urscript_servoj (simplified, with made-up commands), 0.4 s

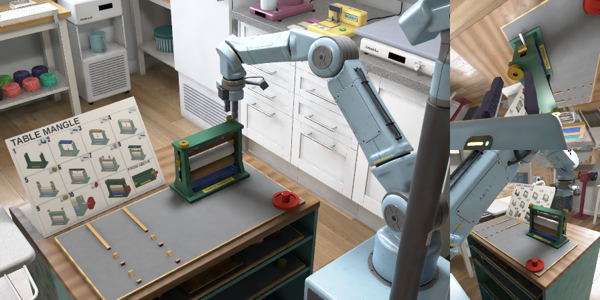R joints 8 44 22 68 -40 84 -89, 681 30 221, 1 0 -100, -98 21 -1, 38. Torso joints 546. Base. Camera -486 949 1005, 68 -51 -52, -61 -79 -2
servoj([0.1466, 0.7717, 0.3832, 1.1787, -0.7061, 1.4666, -1.5542])
rq_move(121)
set_torso([0.546])
set_base([0.000, 0.000, 0.0000])

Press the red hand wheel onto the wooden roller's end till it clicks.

servoj([0.1974, 0.5727, 0.3800, 1.5347, -0.5514, 1.1715, -1.1925])
set_base([0.000, 0.000, -0.0002])
